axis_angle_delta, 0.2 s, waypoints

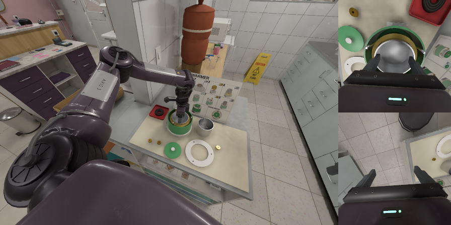R 459 -353 336, 0 0 -100, 0 100 0, 110. L 553 244 120, 0 0 -100, 92 40 0, 81. Base. Head 34 48. Camera 123 43 690, 55 37 -75, 55 -83 0

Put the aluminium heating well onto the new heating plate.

right position: 0.0 0.0 0.0; rotation: 0.81 0.39 -0.44 0.2
left position: 0.0 0.0 -0.4; rotation: -0.46 -0.12 0.88 0.6; gripper: 8.5
base: 0.0 0.0 0.0
